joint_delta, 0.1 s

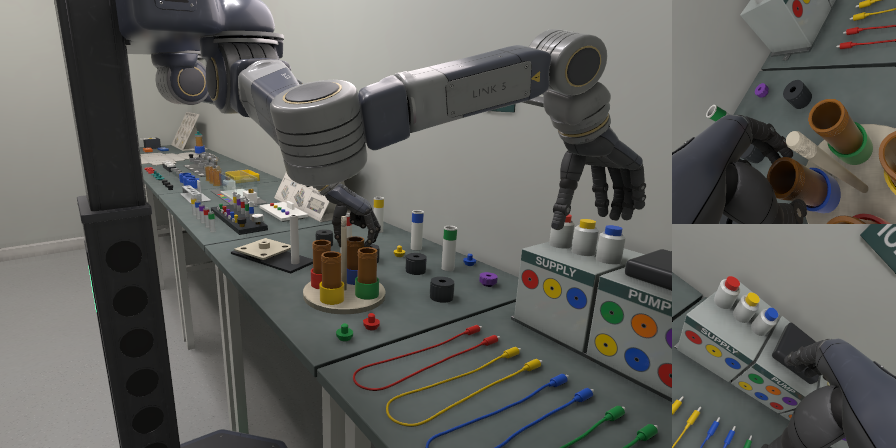R joints 91 80 -73 75 88 -68 -21, 451 -572 1063, 0 0 -100, 100 0 0, 96, tips 15 -12 123, 21 106 124, 4 106 125, -13 107 122, -28 104 102. L joints 7 81 -119 105 29 -57 88, 374 -80 893, 2 0 -100, -79 61 -2, 45, tips 15 -18 124, 24 -77 125, 6 -77 125, -10 -42 57, -22 -41 51. Torso joints 637. Base. Camera -180 -942 1245, 48 83 -29, 86 -51 -1

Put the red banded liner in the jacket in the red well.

L502505503504506499497502t500502500i500500500m500500500r500501505l501501504
